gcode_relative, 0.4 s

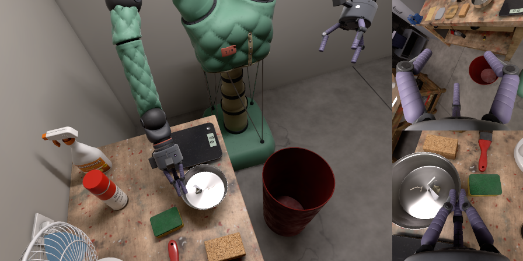R 729 -362 963, 76 9 -64, 47 -76 44, 7. L 554 193 1179, 63 -58 -51, -72 -69 -10, 102. Camera 1074 -251 1728, -59 -2 -81, 21 96 -17

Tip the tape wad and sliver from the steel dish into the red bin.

T1 G91 G1 X0.2 Y-0.1 Z1.3 A0.0 B0.0 C0.0 S0.3
